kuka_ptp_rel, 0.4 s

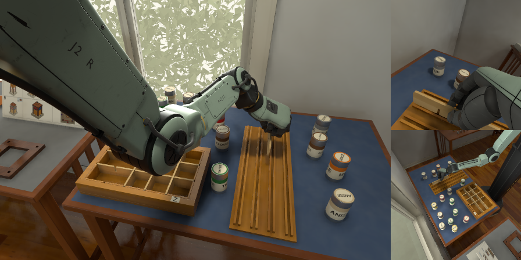R joints 5 21 66 -35 -61 90, 719 -147 103, 34 7 -94, 20 -98 0, 1, tips 20 46 149, 31 66 150, 8 66 150, -14 49 71. Torso joints 819. Base. Camera 18 -219 622, 71 36 -61, 43 -90 -3

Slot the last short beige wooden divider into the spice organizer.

PTP_REL {A1 -8.32, A2 -8.21, A3 16.88, A4 -1.72, A5 -11.60, A6 2.17}
GRIP(0.0)
SET_ring({ring_x 0.0, ring_y 0.9, ring_z -2.4})
